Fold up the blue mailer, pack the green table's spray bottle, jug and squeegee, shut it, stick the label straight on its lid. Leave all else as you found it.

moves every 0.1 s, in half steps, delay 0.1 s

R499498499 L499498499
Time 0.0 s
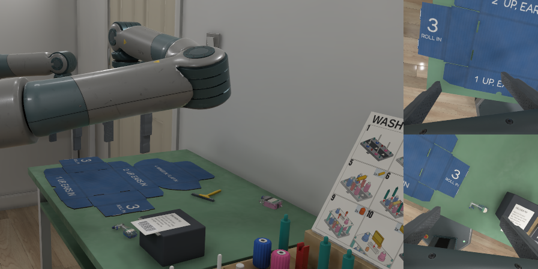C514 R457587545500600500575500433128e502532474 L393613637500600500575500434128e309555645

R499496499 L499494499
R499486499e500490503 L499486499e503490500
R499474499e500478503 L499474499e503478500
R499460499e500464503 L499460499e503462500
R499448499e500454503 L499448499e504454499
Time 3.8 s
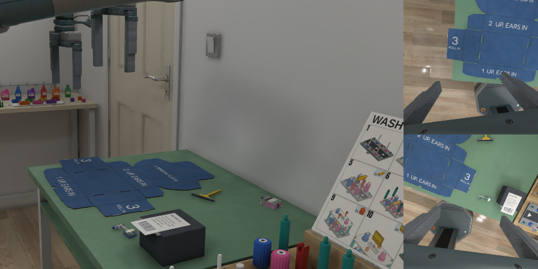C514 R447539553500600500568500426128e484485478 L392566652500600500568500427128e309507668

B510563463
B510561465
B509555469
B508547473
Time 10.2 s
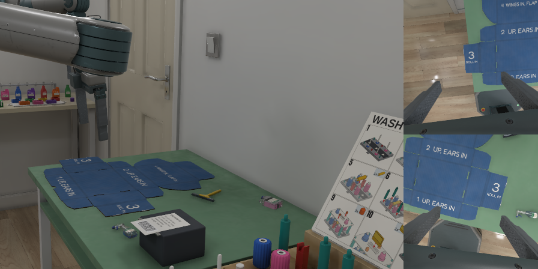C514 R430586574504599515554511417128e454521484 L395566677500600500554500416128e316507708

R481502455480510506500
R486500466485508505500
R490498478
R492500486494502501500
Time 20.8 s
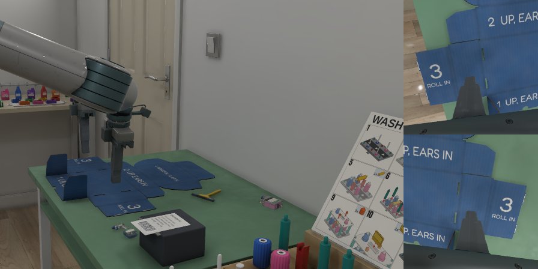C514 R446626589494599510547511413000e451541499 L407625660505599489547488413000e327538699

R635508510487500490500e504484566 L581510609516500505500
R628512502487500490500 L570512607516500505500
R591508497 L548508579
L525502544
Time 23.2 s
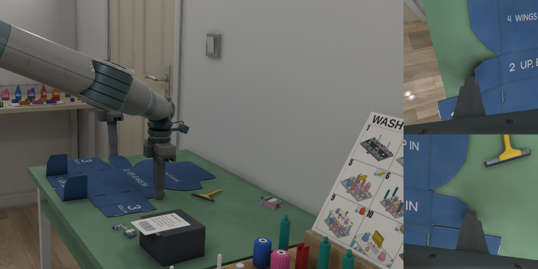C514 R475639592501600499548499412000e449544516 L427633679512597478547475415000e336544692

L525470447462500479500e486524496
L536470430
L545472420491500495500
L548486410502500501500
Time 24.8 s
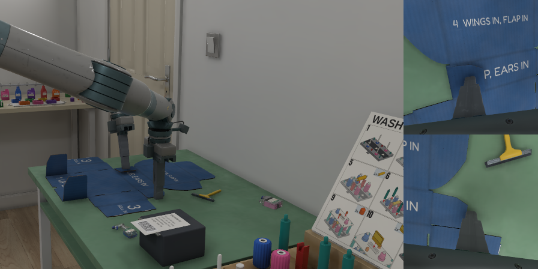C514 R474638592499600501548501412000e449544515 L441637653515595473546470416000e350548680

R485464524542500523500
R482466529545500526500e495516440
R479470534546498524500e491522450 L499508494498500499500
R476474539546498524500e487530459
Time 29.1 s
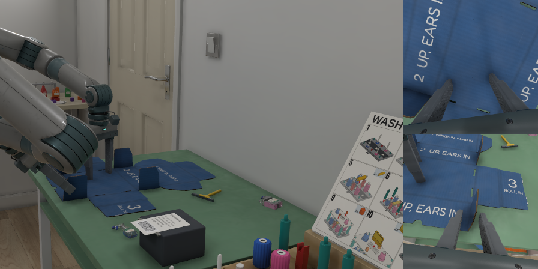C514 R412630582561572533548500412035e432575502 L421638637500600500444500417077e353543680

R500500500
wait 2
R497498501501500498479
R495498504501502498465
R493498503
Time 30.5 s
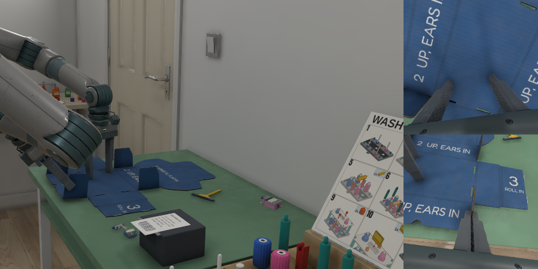C514 R413629583552581527547499412002e435571503 L421638637500600500444500417077e354543680

R518482513480500544500e537444501
R519484514480500544500
R519484514480502544500
R521486515478502543500
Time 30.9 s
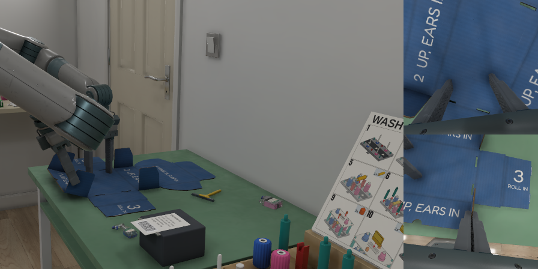C514 R415626585529594515548499412002e441562504 L421638637500600500444500417077e353543680

R521488515478502543500
R521492515478502543500
R523494516478502543500
R523496516478502543500
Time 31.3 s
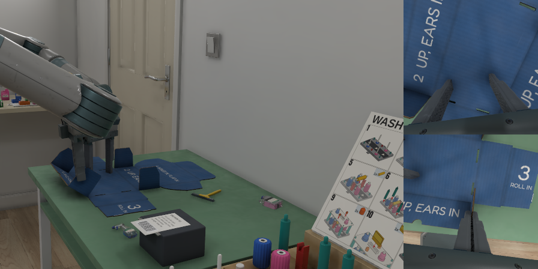C514 R419624586504600501548499412002e445556506 L421638637500600500444500417077e353543680

R523500516479502541500
R523502516479502541500
R523506516479502541500
R522508518479502541500
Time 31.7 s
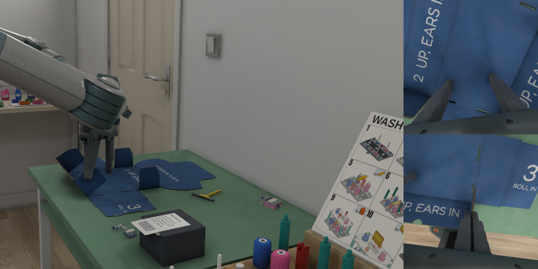C514 R423623588479597487548499412002e445553513 L421638637500600500444500417077e353543680

R522512518480502540500
R521514515480502540500
R523516516480502540500
R524522517482502533500
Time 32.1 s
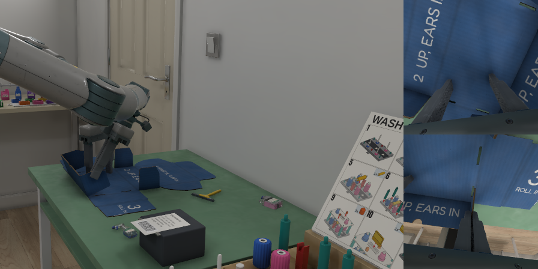C514 R427624591455586475548500412002e443554525 L421638637500600500444500417077e354543680

R524526517485502528500
R518524516493502515500
hold
R506516509503502495500
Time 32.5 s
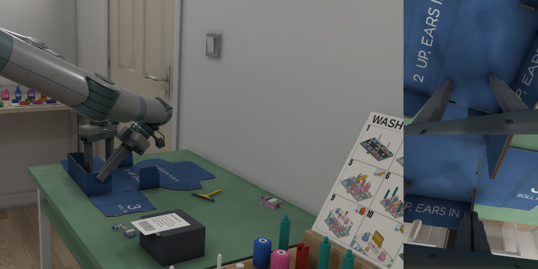C514 R430626592438570465548500412002e437555542 L421638637500600500444500417077e354543680

hold
hold
hold
hold
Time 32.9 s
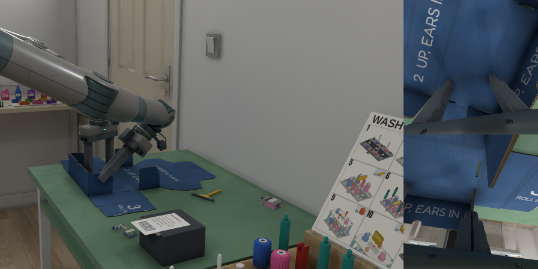C514 R431626593437570465549500413002e437555544 L421638637500600500444500417077e354543680

L497472498502506497500
L497434498506514494500
L500400500512522488500
L499388502514530485500
L495392504515534483500e492428532
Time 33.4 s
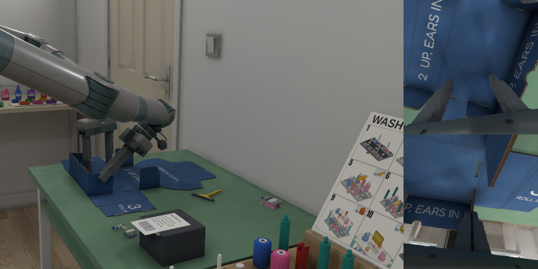C514 R431626593438570465548500412002e437554544 L421631637503600503439504421077e353538682

L487398513516536482500
L470418533516536482500
L454444552518538483500
L445484562517536484500
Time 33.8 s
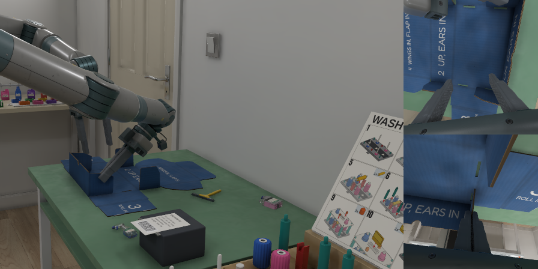C514 R431626593438570465548500412002e437555544 L420614639515598510426518436077e350527689

L445520558514534485500
L463542541509524489500
L479548522
L493534507
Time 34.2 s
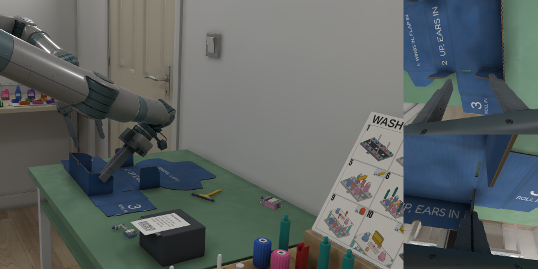C514 R431626593438570465548500412002e437555544 L411614648526595514417530453077e337526697

L497518501
hold
R499510502503502495533
hold
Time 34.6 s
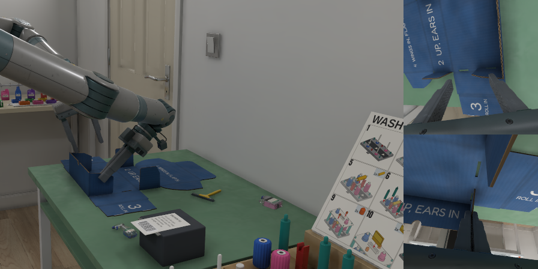C514 R431626593438570465548500412002e437554544 L410617649527595514416531455077e336528698

hold
hold
R503498499503502495500
R520500510509500485500
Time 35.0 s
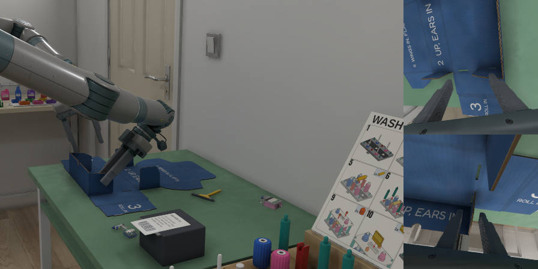C514 R431628594439571466548500412035e437555543 L410617649526595514416530455077e336528698

R543502522515500472500e517476487
R560504532520500463500e522468483
R568504538523500458500
R568506538525500456500
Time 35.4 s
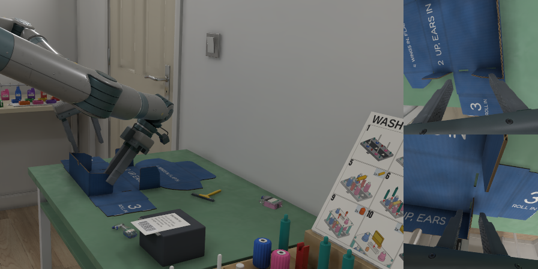C514 R437628597448581472548500412035e440552540 L410617649527595514416530455077e336528698

R570504539525500456500
R571504537523500458500
R572504540521500462500
R583504544515500472500
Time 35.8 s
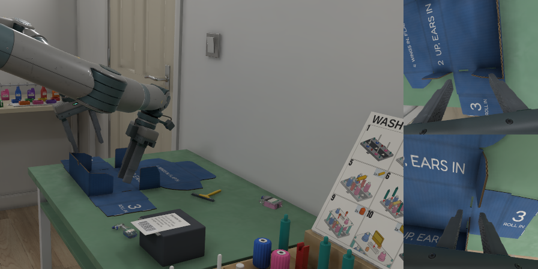C514 R448629603470594483548500412035e443549535 L410617649527595514416530455077e336528698

R591506551
R589506550504500493500
R577506543
R551504527
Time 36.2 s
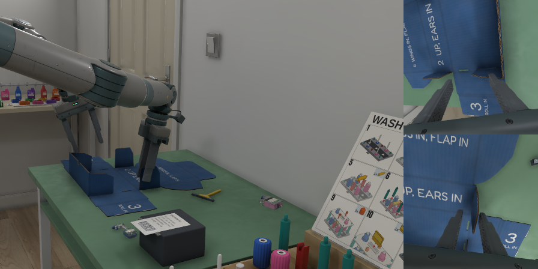C514 R463630611481598490548500412035e442546542 L410617649527595514416530455077e336528698

hold
R508498502
hold
hold
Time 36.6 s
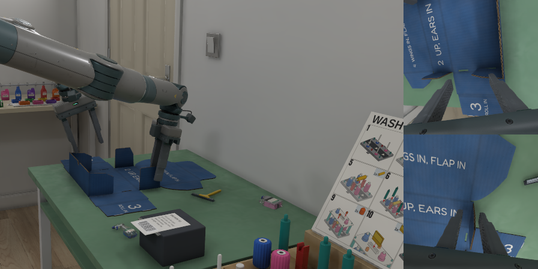C514 R470631615481598490548500412035e438544551 L410617649527595514416530455077e336528698

hold
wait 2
R495498497
hold
hold
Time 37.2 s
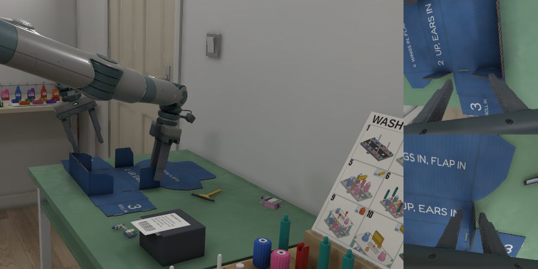C514 R470631615482598490548500412035e438544551 L410617649527595514416530455077e336528698

hold
hold
R500496496500500500479
R501496494500500500465
hold
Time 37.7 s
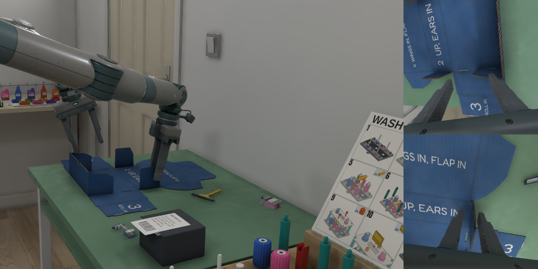C514 R469631615482598490548500412015e438544550 L410617649527595514416530455077e336528698

R499496497501500498500
R498494496506500490500
R494488494510500480500e531500435
R492484490515500472500
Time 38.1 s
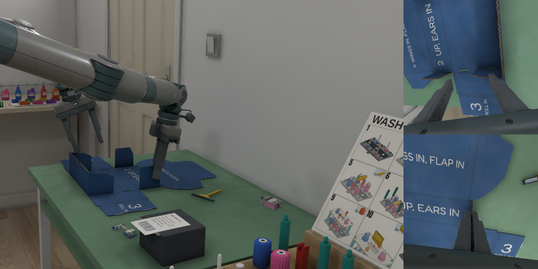C514 R470631614483598491548500412002e439544548 L410617649527595514416530455077e336528698

R488480488518500467500
R487480487521500462500
R484478488524500458500
R482480487525500456500
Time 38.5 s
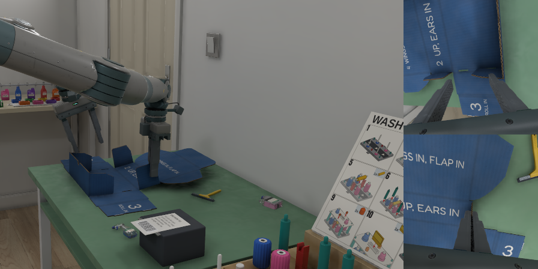C514 R468628613501600500547499412002e446544532 L410617649527595514416530455077e336528698

R481480488526498455500
R480484487526498455500
R478486486526498455500
R478486486525498456500e495524450
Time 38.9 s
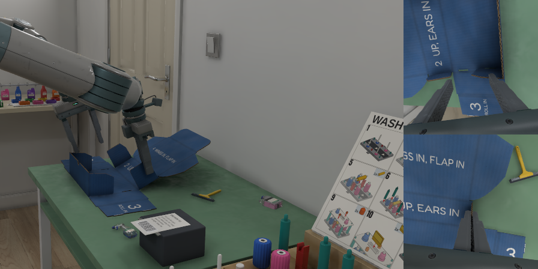C514 R465625611526596513547499412002e448546518 L411617649527595514416530455077e336528698

R477488488525498456500e491530457 L497508501
R475490487525498456500e485536463
R475494487525498456500e481546467
R475496487525498456500e476552471
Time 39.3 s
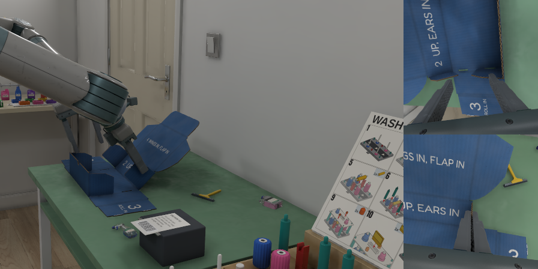C514 R461623609549583526547500412002e447551510 L411617649527595514416530455077e336528698

R475500487525498456500e470558477
R472502488523498455500e467560482
R469508486520498460500e465558485
R462514481518498467500e465554488
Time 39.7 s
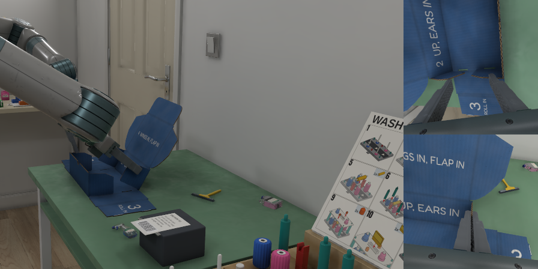C514 R457623607568564536547500412002e442560506 L411617649527595514416530455077e336528698

R455524477
R451534477
R458534481
hold
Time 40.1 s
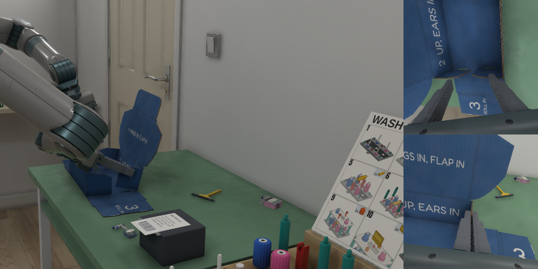C514 R452624604578546542547501412003e437568503 L410617649527595514416530455077e336528698

R480524495495498509500
hold
hold
hold
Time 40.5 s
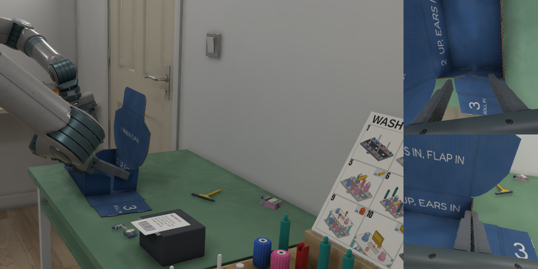C514 R450625602578546542547500412002e436570503 L410617649527595514416530455077e336528698

L499508497500498500500
L500512500496498510500
L503518499490498520500
L503522499488500528500
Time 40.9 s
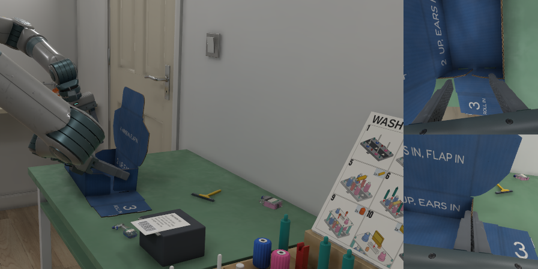C514 R450626602578546541547500412002e436570503 L410618649525596514416529455077e336528697

L503524499486500531500e536494480
L500524500485500533500
L498522499484498530500
L498518499489498521500
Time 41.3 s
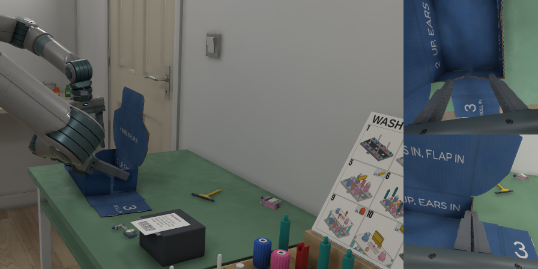C514 R450626602578547541547500412002e436570503 L411620650508600506412510453077e342526694

hold
hold
R493512503495498509522
hold
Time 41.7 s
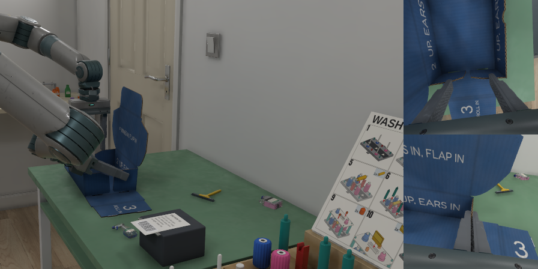C514 R449626602578546542547500412002e435570503 L411621649499600501412500453077e344526693

hold
hold
R500494500
R495472497
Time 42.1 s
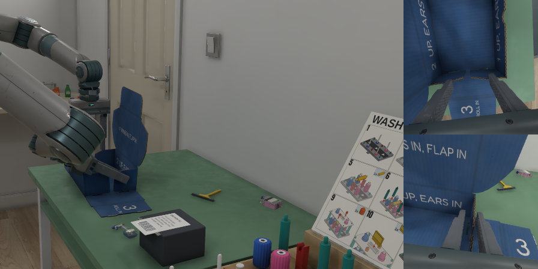C514 R448628602576550541548500412024e436570503 L411621649499600501412500453077e344526693

R491446495498500503500e519476500
R488430493492500514500e529458502
R487424490486502527500e538444503
R491434473480502537500e541434487
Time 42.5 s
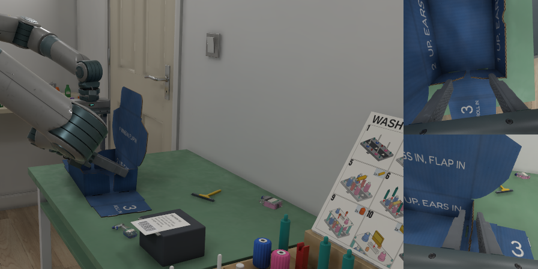C514 R447621602575552541548500412024e438567503 L411621649499600502412500453077e344526693

R496446453479502541496e539430470 L500514500499500502497
R500468434478502543500
R508486423477502545494 L498512499499500502497
R511498417477502545500
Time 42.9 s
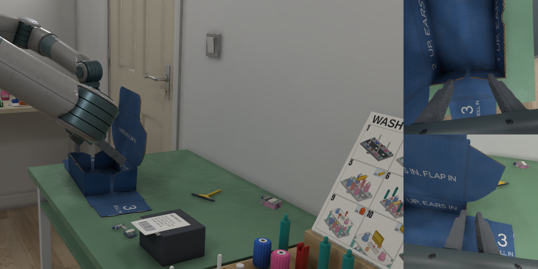C514 R447611595562571533547500411020e444556499 L411621649500600501412500453073e344526693

R512504416477502545495 L498510499501498503497
R512506416477502545500
R513510414477502545500e510444438
R515518418477502545500 L497510501499500502500
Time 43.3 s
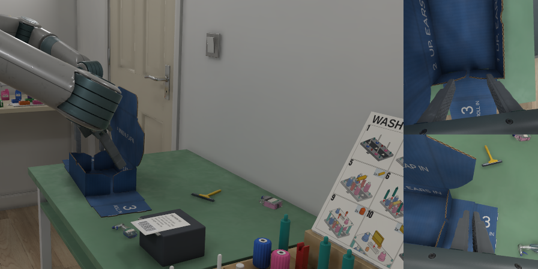C514 R449612582542588522546500411008e447547487 L411621649499600502412500453067e344526693

R517526423477502545492
R520540433477502545500
R522550438478502543500
R527562437482502536500
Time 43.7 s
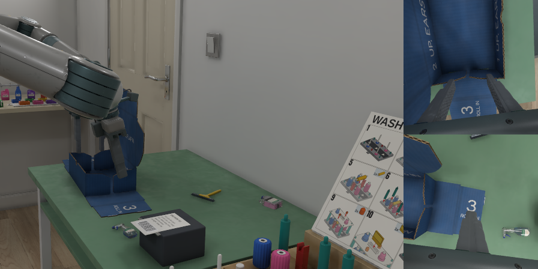C514 R452616568518598509545500411000e448540479 L411621649499600501412500453067e344526693

R528568435486502527500
R520552452492502516500
R511528471
R504508490
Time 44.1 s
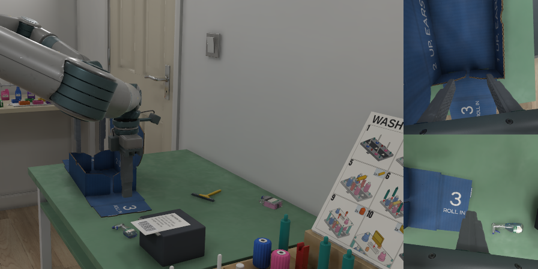C514 R456626558501600500544500410000e447541476 L411621649499600501412500453067e344526693

hold
hold
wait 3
R500498504
hold
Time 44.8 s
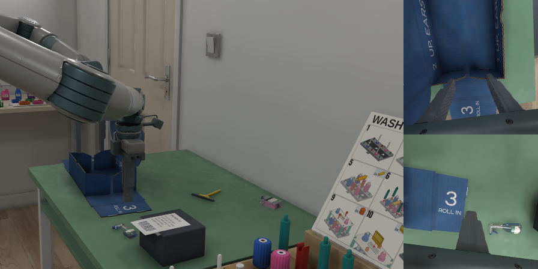C514 R457628557500600500543500410000e447541475 L411621649499600501412500453067e344526693

R500498504
hold
hold
R500528500
R498554499
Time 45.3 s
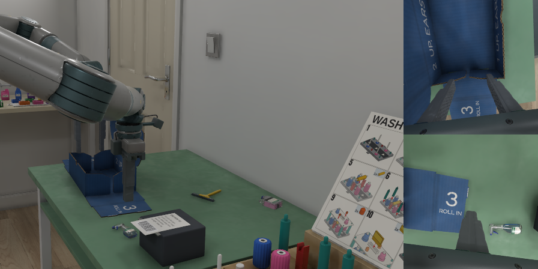C514 R457628558500600500543500410000e447542475 L411621649499600501412500453067e344526693

R499568497e493528512
R498560499e494524513
R495538509
R490520517
